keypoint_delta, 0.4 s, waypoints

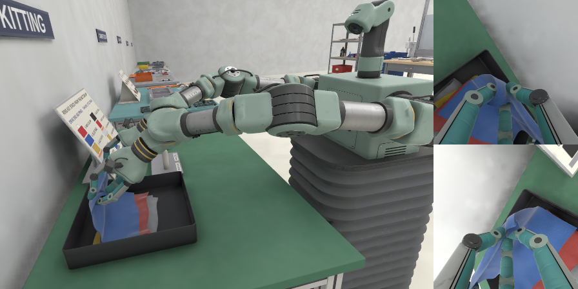R -339 331 703, -76 63 -17, 62 78 13, 2, tips 0 -8 148, 7 6 148, -7 6 148. L -305 334 543, -75 63 -17, -62 -77 -13, 0, tips 0 8 148, 6 -6 148, -5 -4 149. Base. Camera 481, -2 37 93, 100 5 0

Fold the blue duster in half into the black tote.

R487518497485481497503507501t500520488i477485483m524484481 L488519498482476498506509503t500479488i478516483m525516481 B500500500
